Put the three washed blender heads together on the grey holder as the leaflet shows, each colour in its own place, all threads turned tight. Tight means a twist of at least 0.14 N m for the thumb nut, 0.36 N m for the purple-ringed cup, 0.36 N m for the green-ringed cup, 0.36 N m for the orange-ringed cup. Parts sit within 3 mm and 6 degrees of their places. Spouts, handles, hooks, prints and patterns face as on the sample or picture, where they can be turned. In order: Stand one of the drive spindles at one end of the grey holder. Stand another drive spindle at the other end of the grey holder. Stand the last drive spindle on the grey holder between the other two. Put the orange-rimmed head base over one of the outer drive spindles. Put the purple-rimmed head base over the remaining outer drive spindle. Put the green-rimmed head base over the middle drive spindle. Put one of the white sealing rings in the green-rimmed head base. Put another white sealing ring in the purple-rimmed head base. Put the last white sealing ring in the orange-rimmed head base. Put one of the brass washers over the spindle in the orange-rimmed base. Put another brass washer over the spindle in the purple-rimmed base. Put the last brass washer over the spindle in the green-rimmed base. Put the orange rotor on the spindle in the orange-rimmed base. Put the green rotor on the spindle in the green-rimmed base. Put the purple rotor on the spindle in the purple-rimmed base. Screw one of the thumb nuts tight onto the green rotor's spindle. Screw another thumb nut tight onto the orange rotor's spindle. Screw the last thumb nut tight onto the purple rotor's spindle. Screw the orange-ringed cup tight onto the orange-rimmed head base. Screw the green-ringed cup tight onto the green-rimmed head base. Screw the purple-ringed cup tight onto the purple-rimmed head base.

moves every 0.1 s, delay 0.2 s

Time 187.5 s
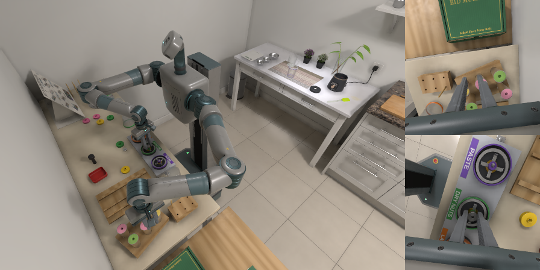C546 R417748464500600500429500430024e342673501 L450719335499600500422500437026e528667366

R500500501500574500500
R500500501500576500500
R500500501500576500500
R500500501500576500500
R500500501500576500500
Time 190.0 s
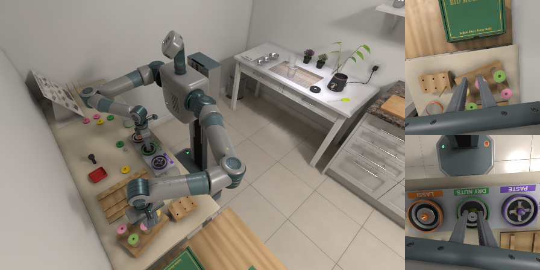C546 R417748464500600500526500404023e342682502 L450719335499600500422500437026e528667366

hold
hold
hold
hold
hold
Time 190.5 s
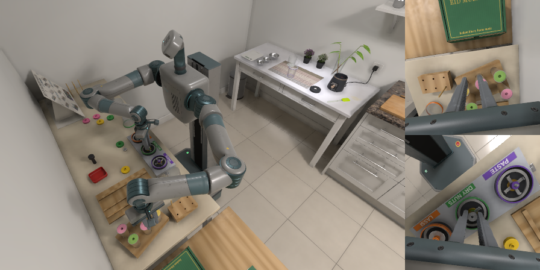C546 R417748464500600500490500401023e342683502 L450719335499600500422500437026e528667366

R500500501500500500510
R500500501500500500507
hold
hold
R501499502500487500500
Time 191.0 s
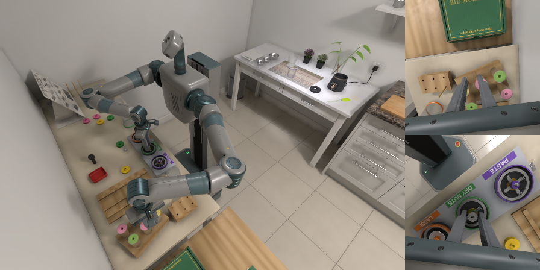C546 R417748464500600500489500401030e342683502 L450719335499600500422500437026e528667366

R501499502500464500500
R500499502500444500500
R500499501500431500500
R500499501500427500500e499492500
R500499501500425500500
